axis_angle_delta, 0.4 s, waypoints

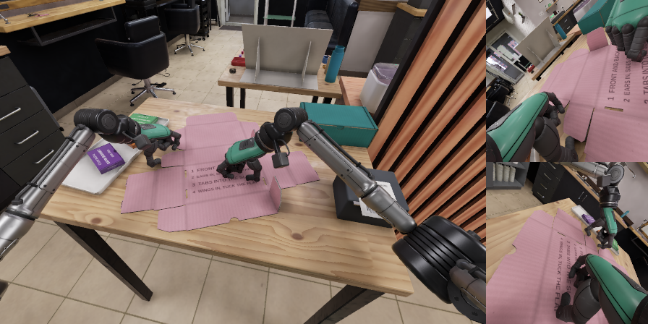R 543 -48 -4, 1 0 -100, 23 97 0, 18, tips 16 24 104, 17 70 105, 7 44 71, -10 40 63, -21 39 57. L 646 156 4, 7 -6 -100, -79 61 -9, 29, tips 14 -16 107, 16 -77 108, 6 -44 74, -9 -40 66, -21 -39 59. Base. Head -6 34. Camera 162 -9 433, 71 -9 -69, -10 -99 2

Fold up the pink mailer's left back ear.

right position: -0.1 -0.2 -1.4; rotation: -0.25 0.91 0.34 0.7; gripper: 1.8; thumb: 0.1 -0.1 0.2; index: 0.0 0.0 0.2; middle: 0.0 0.0 -0.4; ring: 0.0 0.0 -0.3; little: 0.0 0.1 -0.3
left position: 0.5 -2.4 3.8; rotation: -0.78 0.00 0.63 0.2; gripper: 2.8; thumb: 0.5 -0.1 -0.1; index: 0.0 0.0 0.0; middle: 0.0 0.0 0.0; ring: 0.0 0.0 0.0; little: 0.0 0.0 0.0
